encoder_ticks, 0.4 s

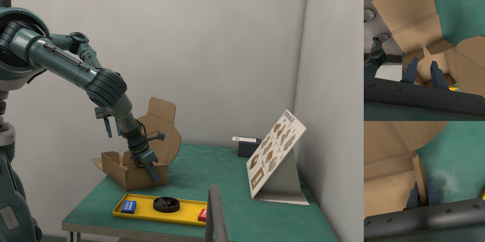R joints 61 49 -103 98 31 -47 74, 486 -231 798, 47 4 -88, 7 -100 0, 14. L joints 92 25 -122 106 74 -43 148, 422 34 899, 15 -28 -95, 85 -46 27, 29. Torso joints 473. Base. Camera -43 -1393 1251, 47 86 -19, 88 -46 6
2744,2601,878,3163,2405,1509,2890,14,3100,2332,660,3256,2885,1558,3737,29,473,0,0,2048

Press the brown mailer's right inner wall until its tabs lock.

2741,2600,878,3160,2403,1511,2891,14,3079,2244,682,3163,2959,1469,3856,63,475,0,0,2048
